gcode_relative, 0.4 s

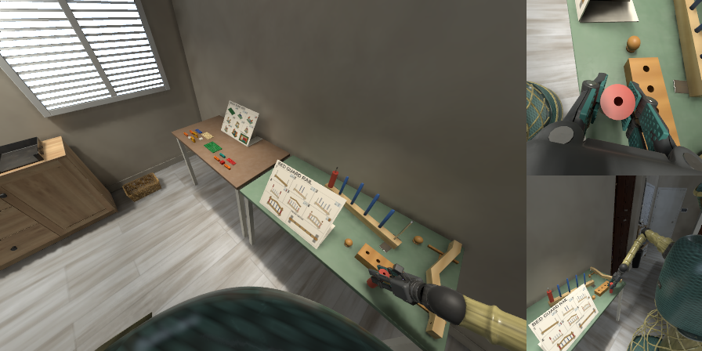R 520 -322 113, 47 38 -79, 63 -78 0, 32. Base. Camera 128 27 883, 69 26 -68, 35 -94 0

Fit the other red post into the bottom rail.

G91 G1 X42.3 Y-20.8 Z66.4 A0.2 B0.0 C-9.3 S0.0
